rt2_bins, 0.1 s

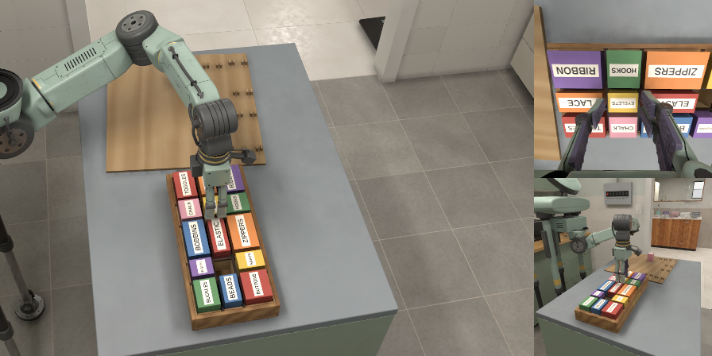R 651 -232 967, 0 0 -100, 0 -100 0, 56. Base. Camera 462 -1129 2136, 21 61 -76, 97 -23 8

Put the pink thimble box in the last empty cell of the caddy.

0 128 128 130 128 128 128 142 128 128 128
